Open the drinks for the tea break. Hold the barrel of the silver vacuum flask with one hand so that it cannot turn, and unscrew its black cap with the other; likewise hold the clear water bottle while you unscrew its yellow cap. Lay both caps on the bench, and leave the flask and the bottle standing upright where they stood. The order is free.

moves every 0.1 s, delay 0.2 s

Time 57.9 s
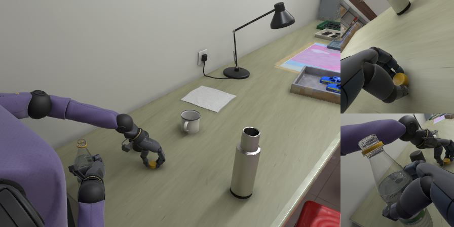C531 R429662441426537556560500580047t517507606i526569608m507569608e458671326 L484687471500600500400500491022t517480606i526442606m507442606e391619464

hold
hold
L499497498
hold
L499498499
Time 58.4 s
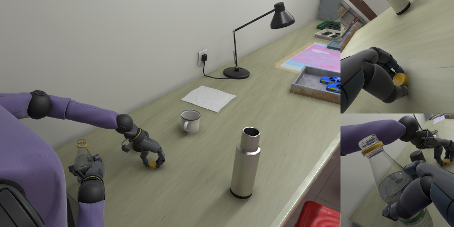C531 R429662441426537556560500580047t517507606i526569608m507569608e458671326 L484687471500600500400500491022t517480606i526442606m507442606e391619464

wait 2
L499499499
L499501499
L499503499
L499504499
R500498499500500500500 L499498499
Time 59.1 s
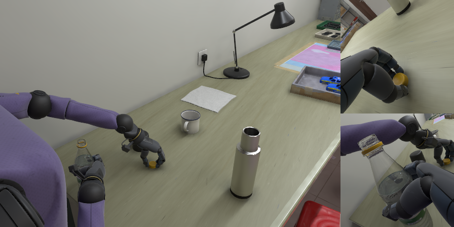C531 R429662441426537556560500580047t517507606i526569608m507569608e458671326 L484688471500600500400500491022t517480606i526442606m507442606e391619464

hold
hold
L498499499
hold
hold
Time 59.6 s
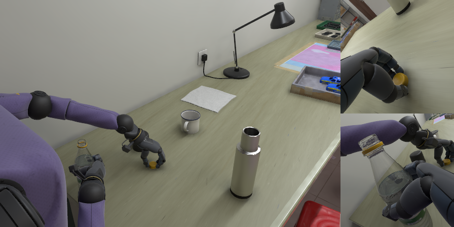C531 R429662441426537556560500580047t517507606i526569608m507569608e458671325 L484688471500600500400500491022t517480606i526442606m507442606e391620464

R499499500t500522498i500482495m500489498 Lt504477493i500516494m500509497
Rt500505500i500496499m500497499 Lt501494499i500504499m500502499
R499499499500499500500t500499500i500502500m500502500 Lt500501500i500498500m500498500
Rt500497500i500503500m500503500 Lt500503500i500496500m500496500
R500499500t500495501i500508500m500508500 Lt500506500i500494500m500494500
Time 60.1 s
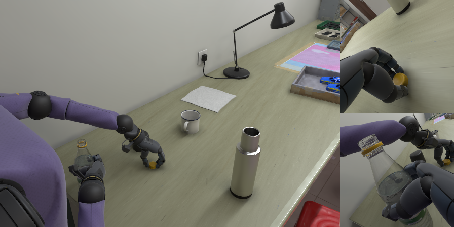C531 R429662441426537556560500580048t517506606i526569608m507569608e458671326 L484688471500600500400500491023t517480606i526442606m507442606e391620464

Rt500486498i500520499m500523498 Lt501519499i500481499m500482499
Rt500485496m500524497 Lt501532497i500471499m500472500
Rt500487496m500513499 L499497498t501534494i500475500m500476500
Rt500492496m500503499 L500487497t500519496m500486500
R500498498i500499500m500499500 L502476496t500502500
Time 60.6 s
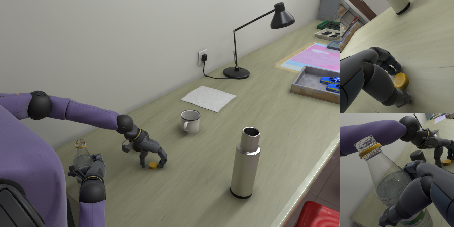C531 R429662441425537555559500580083t517491604i526590607m507590607e459670326 L484688471500600500400500491061t517499606i526422607m507422607e391620464

R508494492500501500500t500499499 L504464495t499495502
R519489485t500504502 L505458493500501500500
R529483477t500505503 L505459494
R535480472 L504467495e504482502
R533481474 L502475496
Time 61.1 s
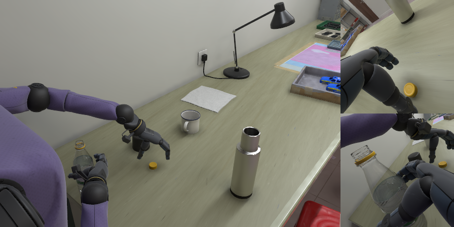C531 R431661439426537556560500580083t517484601i526592606m507592606e462670323 L485676469500600501400500491083t517513603i526408607m507408607e390613467

R527484479 L501483496
R519488484 L500491498
R512491489
R506495495
hold
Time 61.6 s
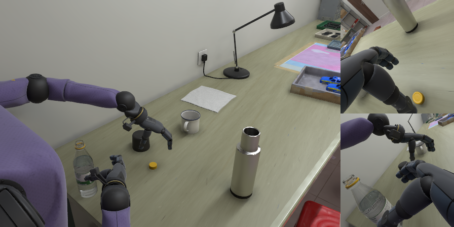C531 R449652425426537556560500580083t517488604i526592606m507592606e477662311 L487663467500600500400500491083t517512604i526408607m507408607e391606468

hold
hold
R499499499
hold
hold
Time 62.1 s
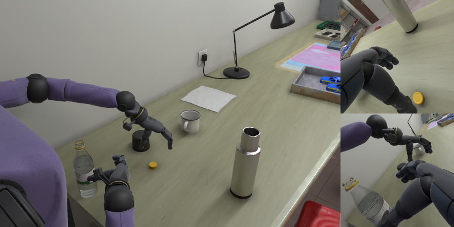C531 R451651424426537556560500580083t517488604i526592606m507592606e478661309 L488663467500600500400500491083t517512604i526408607m507408607e391606468

hold
hold
hold
hold
hold
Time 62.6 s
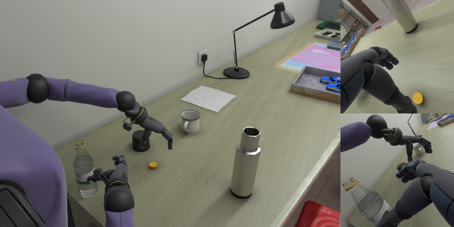C531 R451651424426537556560500580083t517488604i526592606m507592606e478661309 L488663467500600500400500491083t517512604i526408607m507408607e391606468

done
